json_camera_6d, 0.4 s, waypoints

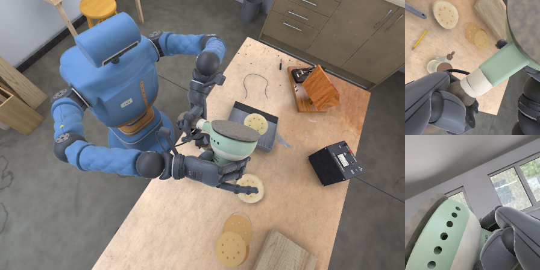R 88 57 533, 83 -28 49, 56 48 -67, 68, tips 7 -17 119, 26 74 128, 6 61 124, -21 133 108. L -66 -5 611, -67 69 -27, -35 -61 -71, 0, tips 28 -65 100, 25 -66 122, 6 -31 86, -12 -36 95. Camera 919, 7 -40 -91
{"right": {"position": [0.088, 0.057, 0.533], "rotation": [0.045, -0.829, -0.558, 0.561, 0.483, -0.672], "gripper": 0.068, "thumb": [0.007, -0.017, 0.119], "index": [0.026, 0.074, 0.128], "middle": [0.006, 0.061, 0.124], "ring": [-0.021, 0.133, 0.108]}, "left": {"position": [-0.066, -0.005, 0.611], "rotation": [0.658, 0.379, -0.651, -0.350, -0.611, -0.710], "gripper": 0.000, "thumb": [0.028, -0.065, 0.100], "index": [0.025, -0.066, 0.122], "middle": [0.006, -0.031, 0.086], "ring": [-0.012, -0.036, 0.095]}}

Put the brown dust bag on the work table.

{"right": {"position": [0.089, 0.051, 0.529], "rotation": [0.106, -0.777, -0.621, 0.530, 0.572, -0.626], "gripper": 0.052, "thumb": [0.015, -0.010, 0.122], "index": [0.025, 0.069, 0.128], "middle": [0.006, 0.050, 0.119], "ring": [-0.020, 0.133, 0.108]}, "left": {"position": [-0.074, 0.009, 0.622], "rotation": [0.632, 0.503, -0.589, -0.275, -0.564, -0.778], "gripper": 0.000, "thumb": [0.031, -0.080, 0.082], "index": [0.024, -0.052, 0.118], "middle": [0.006, -0.027, 0.072], "ring": [-0.012, -0.031, 0.086]}}
